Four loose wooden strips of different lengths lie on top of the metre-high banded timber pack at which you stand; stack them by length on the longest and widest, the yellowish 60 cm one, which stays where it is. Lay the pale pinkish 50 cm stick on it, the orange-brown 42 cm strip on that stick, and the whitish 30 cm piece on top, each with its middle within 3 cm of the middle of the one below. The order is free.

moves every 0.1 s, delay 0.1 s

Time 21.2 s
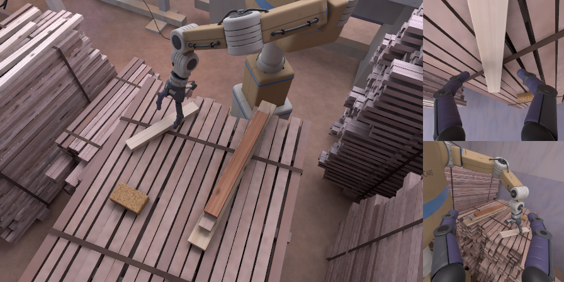C559 R498632493523507403405482476126t500426646i500574647e500641613 L457704401466590473561499421086t500551646i500449647e519610395

L494520494t500497500i500512500
L497512496t500496500i500512500
L500504498t500493500i500512500
Lt500492500i500512500
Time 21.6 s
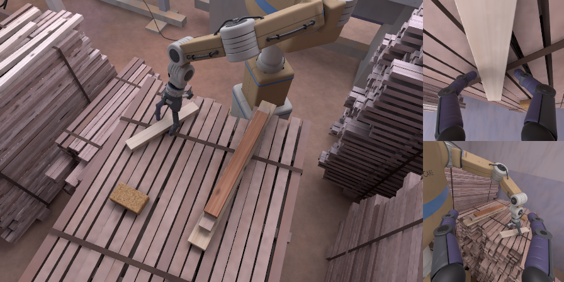C559 R498632493523507403405482476126t500426646i500574647e500641613 L454712398466590473561499421067t500546646i500462647e518617397

Lt500491500i500512500
Lt500489500i500505500
Lt500488500i500498500
Li500501500
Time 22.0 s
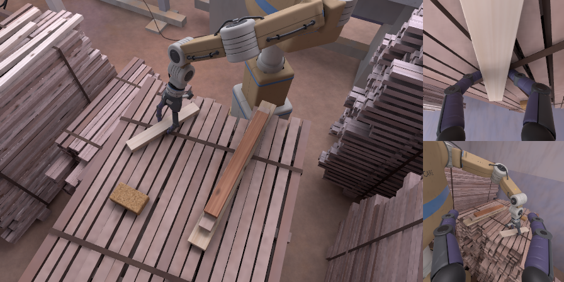C559 R498632493523507403405482476126t500426646i500574647e500641613 L454713399466590473561500421044t500534646i500473647e518618397

Lt500493498i500516496
Lt500483494i500534487
L501498499t500472488i500546476
L501493499i500542478
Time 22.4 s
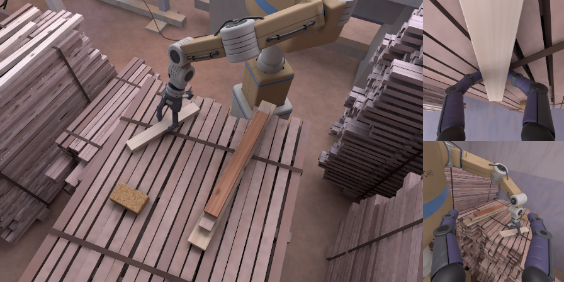C559 R498632493523507403405482476126t500426646i500574647e500641613 L454713398466590473561500421039t500531646i500475646e518618397

L502487499t500470488i500542479
L504476499500499500500
L507466497500497500500t500472489i500541479
L513461493500495500500e506472490
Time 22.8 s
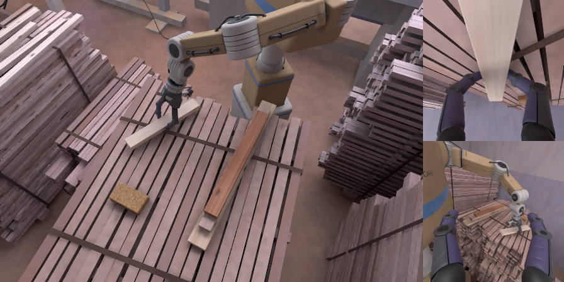C559 R498632493523507403405482476126t500426646i500574647e500641613 L454705398466590473562500422038t500530646i500475646e519614396

L521460487500494500500
L529465482500494500500
L535473479500493499500
L540479476500493499500
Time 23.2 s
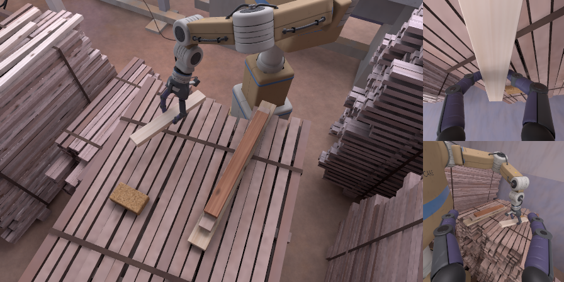C559 R498632493523507403405482476126t500426646i500574647e500641613 L464690392467590470568500427038t500530646i500475646e524602388

L541484474500493499500
L542489474500493500500
L542492475500493500500e528493476
L543494474500493499500e530493477
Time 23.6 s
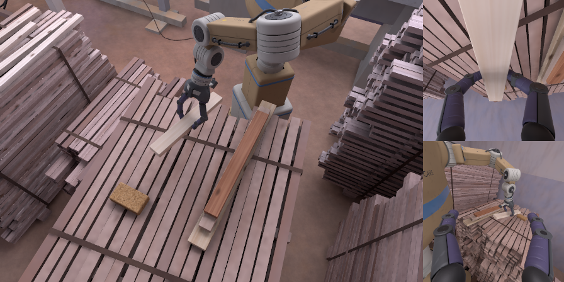C559 R498632493523507403405482476126t500426646i500574647e500641613 L481685382470590467575501434038t500530646i500475646e535597376

L543497474500493499500
L544499474500493499500
L543500474500493499500
L542502475500493499500
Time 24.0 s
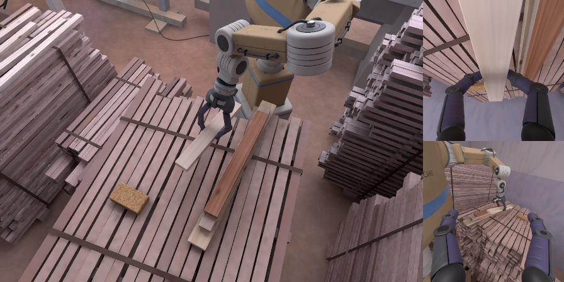C559 R498632493523507403405482476126t500426646i500574647e499641613 L499684370474590464582500442038t500530646i500475646e549596365

L541504476500493500500
L539506478500494500500
L535508480500494499500
L524507486500495499500
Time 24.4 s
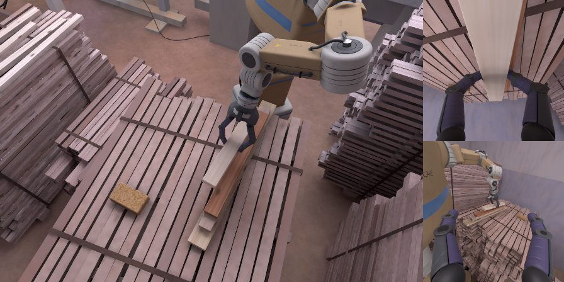C559 R498632493523507403405482476126t500426646i500574647e499642613 L516687360478590463587501450038t500530646i500475646e567600358

L514505493499496500500
L506502498499498500500
hold
hold
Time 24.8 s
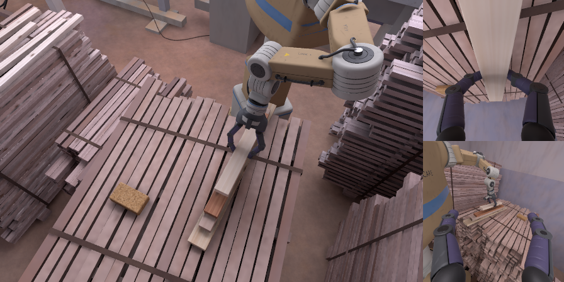C559 R498632493523507403405482476126t500426646i500574647e499642613 L521689357480590461589500454038t500530646i500475646e573603356

hold
hold
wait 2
L500498502
hold
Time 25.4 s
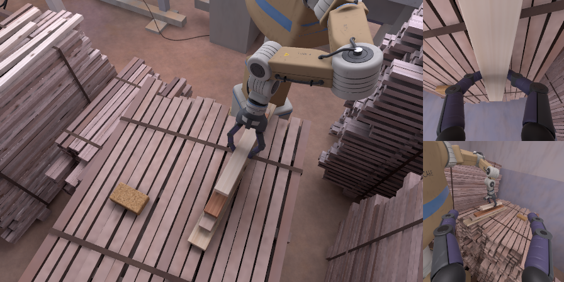C559 R498632493523507403405482476126t500426646i500574647e499642613 L521689357480590461589500454038t500530646i500475646e573603356

hold
hold
L500505502e494500501
L499511503e493500501
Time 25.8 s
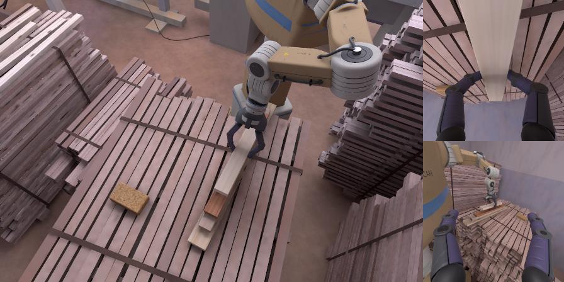C559 R498632493523507403405482476126t500426646i500574647e499642613 L521689357480590461589500454038t500530646i500475646e573603356

L499513502
L501512502
L501508502
L501505501
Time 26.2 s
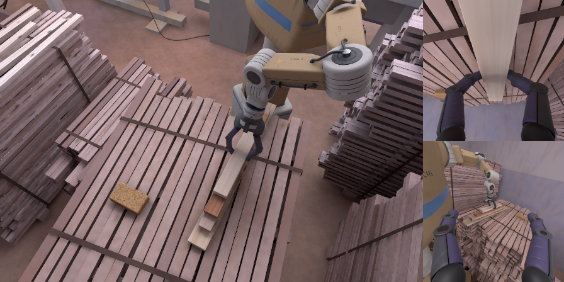C559 R498632493523507403405482476126t500426646i500574647e499642613 L520696358480590461589500454038t500530646i500475646e570605356

hold
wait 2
Lt500479494i500532487
L501498501t500493498i500512497
L501497501t500501500i500499500
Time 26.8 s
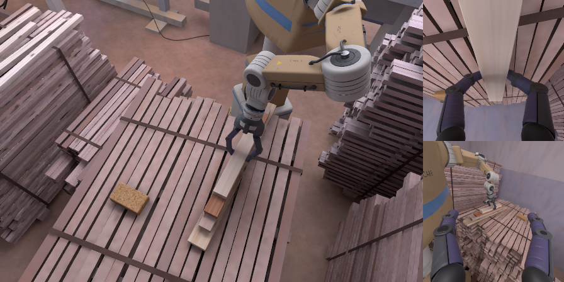C559 R498632493523507403405482476126t500426646i500574647e499642613 L520697358480590461589500454038t500530646i500475646e570605356

L501496501t500503500i500497500
L502492503t500504500i500495500
L504486506t500517500i500481500
L506476510t500526500i500472500
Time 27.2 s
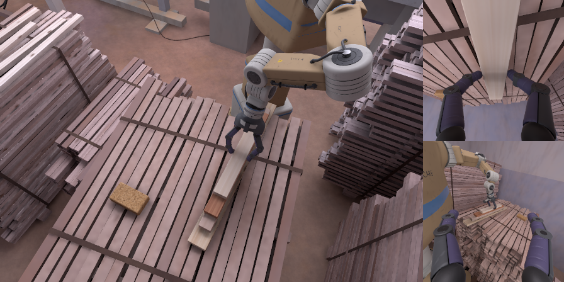C559 R498632493523507403405482476126t500426646i500574647e499642613 L521694358480590461589500454048t500535646i500470647e570605356

L508466512t500519500i500477500
L509460512t500508500e502474504
L509458510e504464507
L510456508e508459510
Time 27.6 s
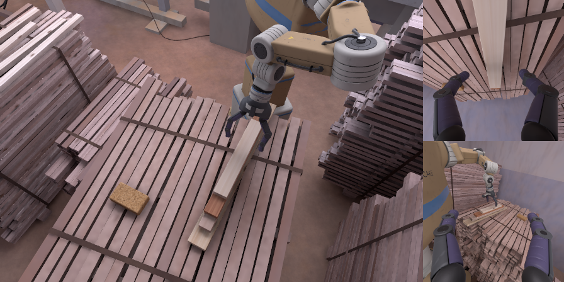C559 R498632493523507403405482476126t500426646i500574647e499642613 L524680363479590461589501454094t500556646i500445647e572598357

L510458506e511463511
L507468504e510472509
L505480502e507483506
L503490501
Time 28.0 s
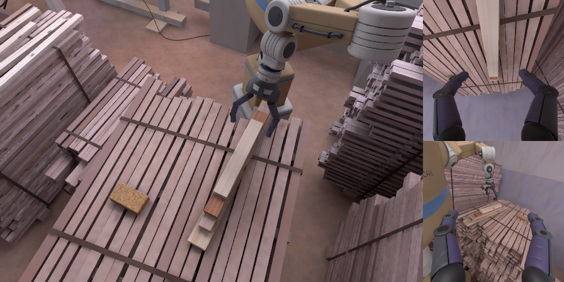C559 R498632493523507403405482476126t500426646i500574647e499642613 L527665365479590461589501454095t500556646i500445647e577584361

hold
hold
hold
hold
